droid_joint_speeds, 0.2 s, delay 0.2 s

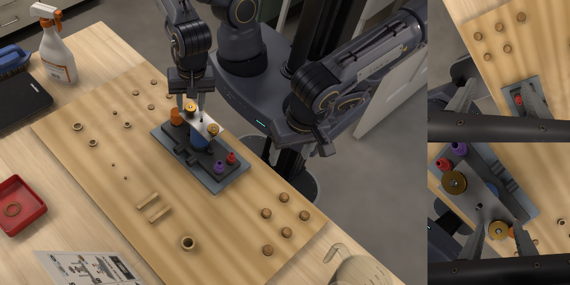R joints 11 44 64 105 -52 80 -161, 379 -31 166, 0 0 -100, 82 -58 0, 42. L joints -27 -2 -22 110 -21 75 -106, 348 262 237, 0 0 -100, 89 -46 0, 66. Torso joints 537. Base. Camera 873 507 1014, -44 -39 -81, -73 68 6

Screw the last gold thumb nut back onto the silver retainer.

[0.00, 0.00, 0.00, 0.01, -0.01, -0.01, -0.02, 1.00, 0.00, 0.00, 0.00, 0.00, 0.00, 0.00, 0.00, 0.40, 0.000, 0.000, 0.000, 0.00]
